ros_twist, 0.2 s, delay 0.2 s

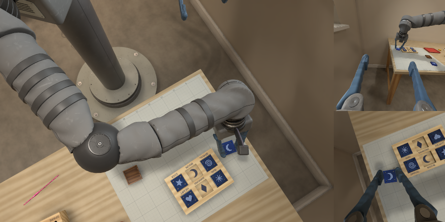R 655 -336 40, 25 -35 -90, -82 -57 0, 38. L 463 53 164, 63 -75 -20, -77 -64 -3, 124. Camera 486 -453 868, -7 22 -97, 97 26 -1

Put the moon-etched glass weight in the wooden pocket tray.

right_twist: {linear: {x: -0.140, y: -0.172, z: 0.000}, angular: {x: -0.01, y: 0.00, z: 0.37}}
right_gripper: {position: 0.034}
left_twist: {linear: {x: 0.000, y: 0.000, z: 0.000}, angular: {x: 0.00, y: 0.00, z: 0.00}}
left_gripper: {position: 0.124}
